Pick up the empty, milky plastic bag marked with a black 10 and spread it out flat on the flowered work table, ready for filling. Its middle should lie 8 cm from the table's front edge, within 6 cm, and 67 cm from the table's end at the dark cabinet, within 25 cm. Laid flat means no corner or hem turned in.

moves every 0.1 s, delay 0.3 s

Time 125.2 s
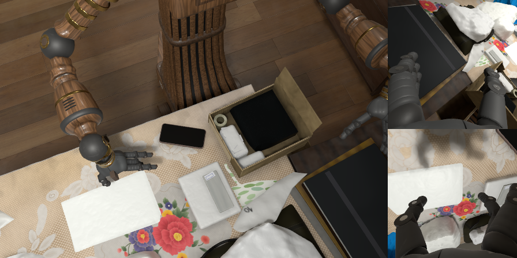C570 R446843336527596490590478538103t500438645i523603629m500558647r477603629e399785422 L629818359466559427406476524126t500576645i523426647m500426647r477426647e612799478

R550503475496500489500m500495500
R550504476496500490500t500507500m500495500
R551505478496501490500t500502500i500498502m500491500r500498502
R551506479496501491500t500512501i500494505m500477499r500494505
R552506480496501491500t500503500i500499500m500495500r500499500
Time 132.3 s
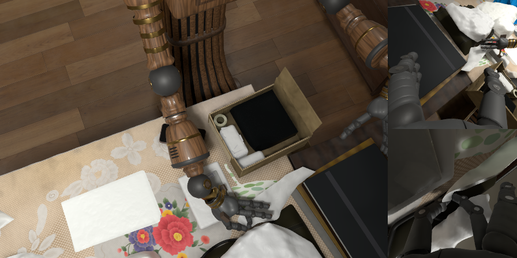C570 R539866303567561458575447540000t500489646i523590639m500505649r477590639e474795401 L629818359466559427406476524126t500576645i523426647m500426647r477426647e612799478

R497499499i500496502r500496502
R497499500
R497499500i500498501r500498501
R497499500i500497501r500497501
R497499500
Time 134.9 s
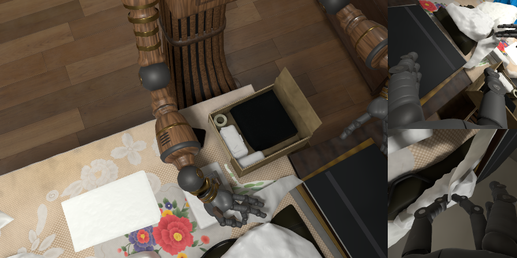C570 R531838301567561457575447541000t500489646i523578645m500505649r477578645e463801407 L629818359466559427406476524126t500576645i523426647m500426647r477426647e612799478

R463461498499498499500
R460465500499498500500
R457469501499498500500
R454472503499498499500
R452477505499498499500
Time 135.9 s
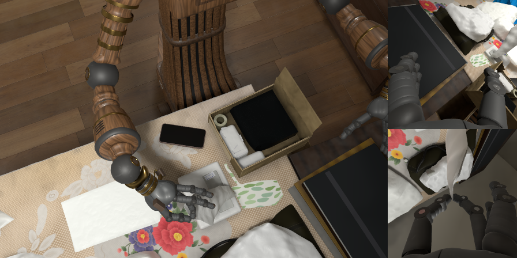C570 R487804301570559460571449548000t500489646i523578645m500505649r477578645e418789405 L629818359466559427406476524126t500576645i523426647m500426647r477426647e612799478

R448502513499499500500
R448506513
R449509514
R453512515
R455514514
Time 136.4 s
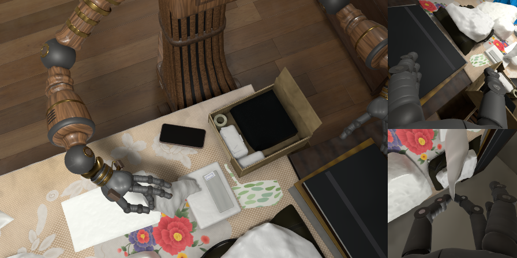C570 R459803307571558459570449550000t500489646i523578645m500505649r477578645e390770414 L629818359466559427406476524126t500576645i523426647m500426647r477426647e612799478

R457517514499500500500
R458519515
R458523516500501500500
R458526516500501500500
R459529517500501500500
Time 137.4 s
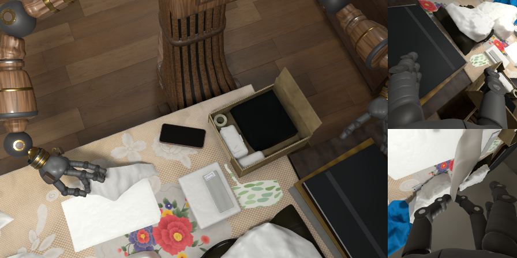C570 R410827324569558457572451548000t500489646i523578645m500505649r477578645e377753425 L629818359466559427406476524126t500576645i523426647m500426647r477426647e612799478

R473541519500505501500
R475541519500506502500
R479538519501506502500
R483533518501507502500
R486526517501506502500
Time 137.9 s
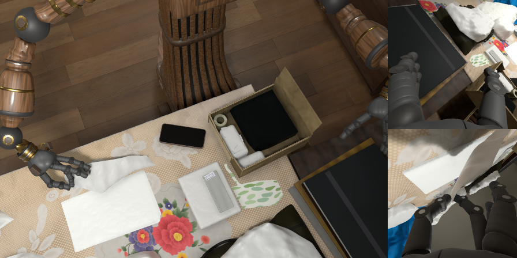C570 R393849334565559451576452543000t500489646i523578645m500505649r477578645e383769430 L629818359466559427406476524126t500576645i523426647m500426647r477426647e612799478

R488520515501505501500
R491514512500505501500
R493509509500504501500
R497504505
R499501501
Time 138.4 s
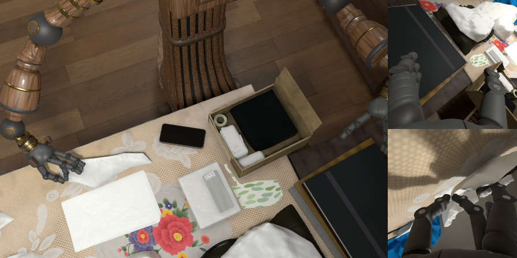C570 R384864343557561445582453533000t500489646i523578645m500505649r477578645e386776433 L629818359466559427406476524126t500576645i523426647m500426647r477426647e612799478

hold
hold
hold
Rt500509496i500506497m500487493r500506497
R499499500t500499498i500515491m500502497r500515491
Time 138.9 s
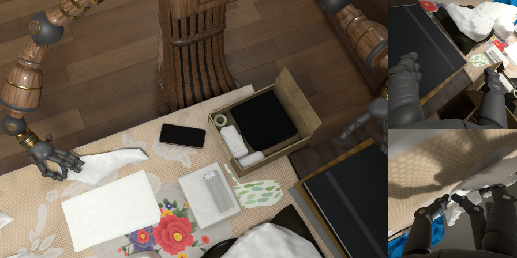C570 R383866345556561444583454531000t500489646i523578645m500505649r477578645e387777433 L629818359466559427406476524126t500576645i523426647m500426647r477426647e612799478

R497499499t500502499i500519489m500502498r500519489
R495499498t500492499i500516489m500512498r500516489
R493499497t500497500i500512491m500507499r500512491
R491499497t500489500m500513500
R492499497t500484500i500505495m500516500r500505495
R495499498t500486500i500503498m500514501r500503498
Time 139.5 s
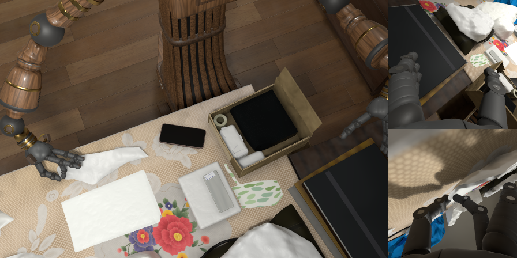C570 R380866344556562444583454531009t500486645i523597634m500512646r477597634e388777431 L629818359466559427406476524126t500576645i523426647m500426647r477426647e612799478

hold
Ri500504496r500504496
Rm500501500
hold
L500499500
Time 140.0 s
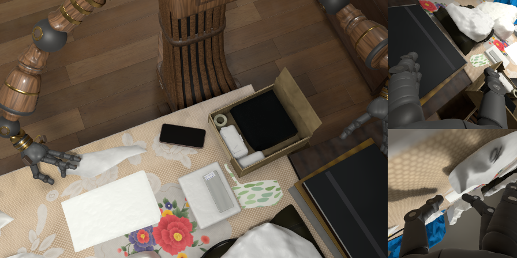C570 R378865343556561444583454531039t500471645i523600632m500528647r477600632e389778428 L629818359466559427406476524126t500576645i523426647m500426647r477426647e612799478

R500495500e499495501 L500495500e500495500
R500486500e499486501 L500487500e500487500
R500479500e498479502 L500479501e500481500
R500477501e497477504 L500476501e501479500
R500479501e498478503 L500478501e500480500
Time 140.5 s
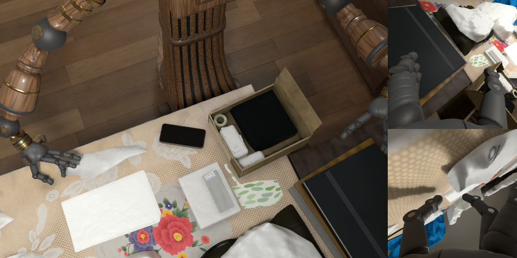C570 R378863343556562444583454531039t500471645i523602629m500528647r477602629e389775429 L629815359466559427406476524126t500576645i523426647m500426647r477426647e612797478

R500484500e503483498 L500484500e499481500
R500492500e505491496 L500492500e498487500
R500498500e504496498
hold
hold
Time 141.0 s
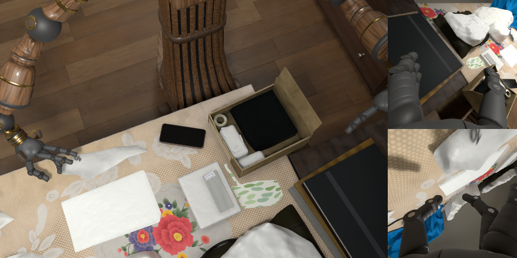C570 R378853343555562444583454531039t500471645i523602629m500528647r477602629e389765429 L629805359466559427406476524126t500576645i523426647m500426647r477426647e612787478

hold
R503499500501500501500
R506499500502500503500
R511499500503499505500
R515499501503499506500
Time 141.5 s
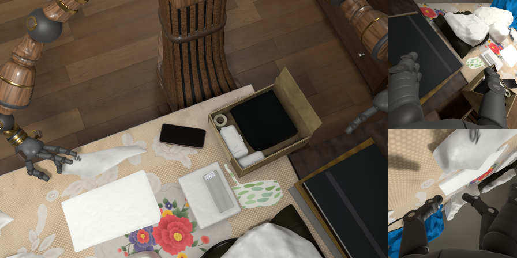C570 R378853343555562444583454531039t500471645i523602629m500528647r477602629e389765428 L629806359466559427406476524126t500576645i523426647m500426647r477426647e612787478

R518499502504499507500
R520499504504499508500
R522498505504499509500 L500500500
R524499507505499509500
R525500509505498509500
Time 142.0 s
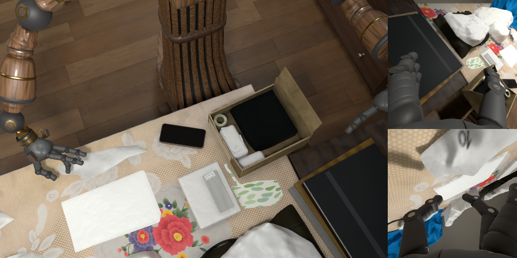C570 R387853344547572450588463530040t500471645i523602629m500528647r477602629e381757436 L629806359466559427406476524126t500576645i523426647m500426647r477426647e612787478

R525500510504498509500
R523500510504499509500
R520500510503500507500
R516501510502500506500
R515502510502500506500
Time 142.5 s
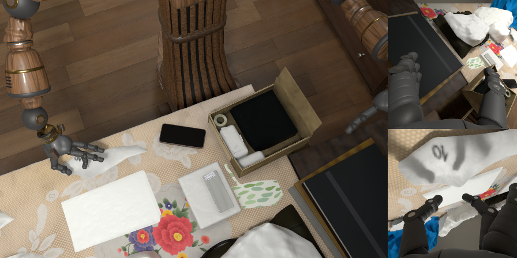C570 R400854349534583457593477529040t500471645i523602629m500528647r477602629e376748439 L629806359466559427406476524126t500576645i523426647m500426647r477426647e612787478

R514504510502500506500
R513505511502501506500
R513506511502501506500
R513508512501501507500
R512513511500502508500
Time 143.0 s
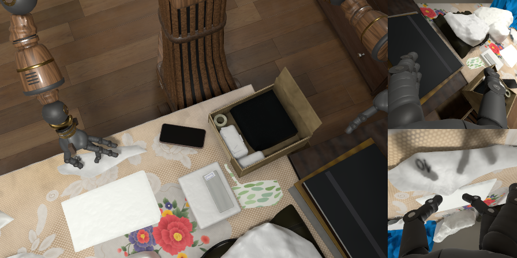C570 R408855354525588460595486529040t500471645i523602629m500528647r477602629e376748440 L629806359466559427406476524126t500576645i523426647m500426647r477426647e612787478

R509517510499503509500
R505517506499502506500
R501516502
R500515500
R500514500
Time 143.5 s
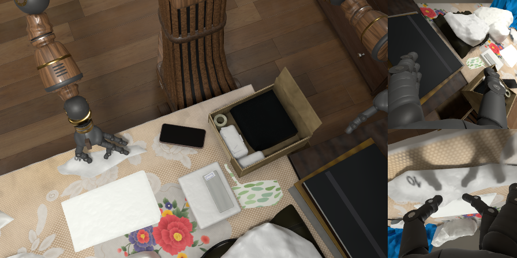C570 R414863360511591459597500525040t500471645i523602629m500528647r477602629e382761449 L629806359466559427406476524126t500576645i523426647m500426647r477426647e612787478

R500511500
R500508500
R500505500
R499503501
R499502500t500499500
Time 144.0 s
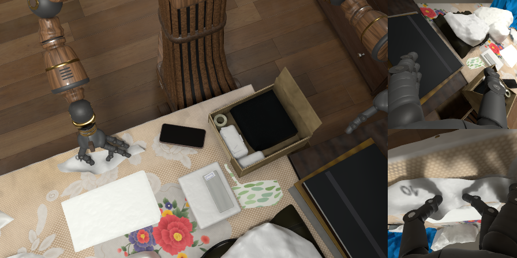C570 R414870360511591459597500525039t500471645i523602629m500528647r477602629e387768451 L629806359466559427406476524126t500576645i523426647m500426647r477426647e612787478

Rm500501500
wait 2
R500491500t500495501m500504500
R501479499499500500500t500493501m500506500
R504467497t500494500
R508459495499500500500
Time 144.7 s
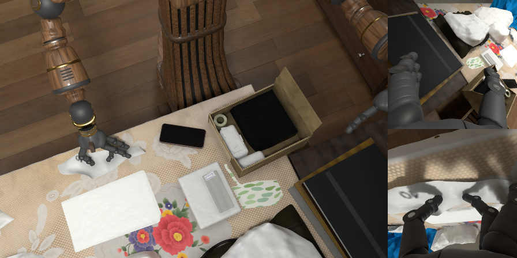C570 R414870360510591459597500525040t500471645i523602629m500528646r477602629e386767451 L629806359466559427406476524126t500576645i523426647m500426647r477426647e612787478

R512459493499500499500t500496500m500504500
R513465492499500499500t500496500m500504500
R512474492t500495500m500505500
R510483494499499500500
R505491496
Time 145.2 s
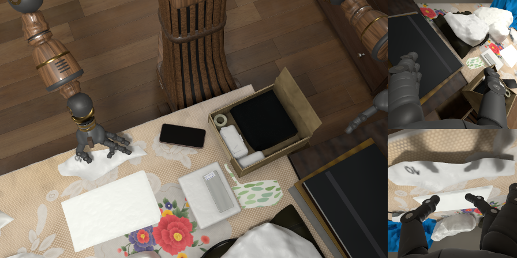C570 R418851357511590457597500525053t500464645i523602629m500535646r477602629e375747441 L629806359466559427406476524126t500576645i523426647m500426647r477426647e612787478

R501497499
hold
hold
hold
hold
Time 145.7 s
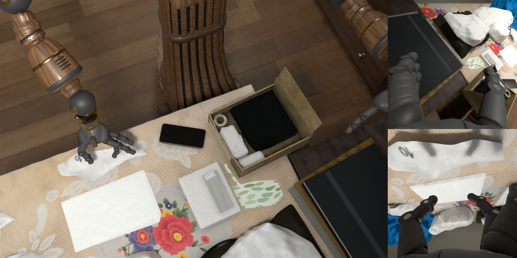C570 R421844355511589456597500525061t500460645i523602629m500538646r477602629e374743437 L629806359466559427406476524126t500576645i523426647m500426647r477426647e612787478

hold
hold
hold
hold
hold
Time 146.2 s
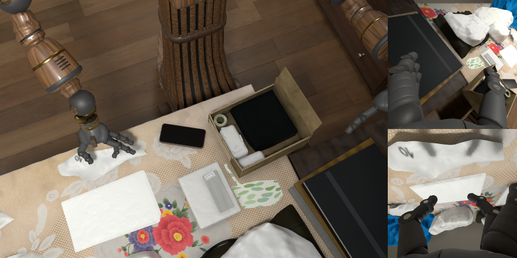C570 R421844355511589456597500526061t500460645i523602629m500538646r477602629e374743437 L629806359466559427406476524126t500576645i523426647m500426647r477426647e612787478

hold
hold
hold
hold
hold
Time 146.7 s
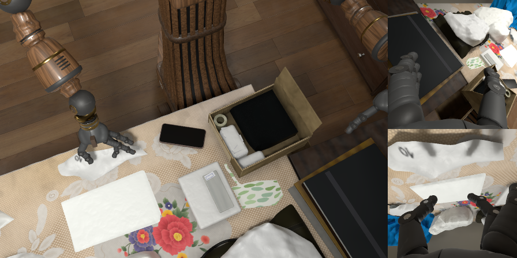C570 R421844355511589456597500526061t500460645i523602629m500538646r477602629e374743437 L629806359466559427406476524126t500576645i523426647m500426647r477426647e612787478

done
